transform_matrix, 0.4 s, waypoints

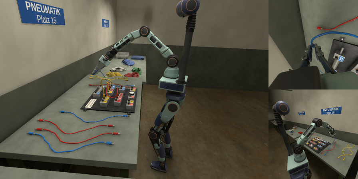R 732 219 1031, 49 45 -75, -61 -43 -66, 12. Base. Camera -160 1370 1445, 35 -86 -38, -92 -39 4
matrix: 0.620 -0.612 0.491 0.732 -0.782 -0.432 0.449 0.219 -0.062 -0.662 -0.747 1.031; gripper: 0.012
base: 0.000 0.000 0.000

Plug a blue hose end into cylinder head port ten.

matrix: 0.860 -0.255 0.442 0.698 -0.468 -0.741 0.482 0.233 0.205 -0.621 -0.756 1.046; gripper: 0.000
